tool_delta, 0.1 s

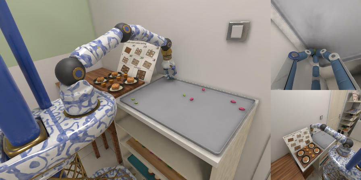R 205 438 996, 11 99 10, -94 7 33, 5, tips 0 -14 147, 7 4 147, -8 5 147. Base. Camera 460, -5 46 89, 99 11 0

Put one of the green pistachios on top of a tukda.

R506504500500500500497t500501500i499499499m502498499 B500500500
